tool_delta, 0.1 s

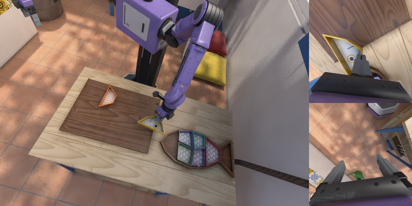R -576 657 864, 0 100 0, 77 0 -63, 94. L 175 775 364, -11 99 -8, 81 14 57, 3. Base. Camera 879, 16 85 51, 98 -19 0

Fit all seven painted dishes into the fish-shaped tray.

R500500500 L488500499500497475497 B500500500
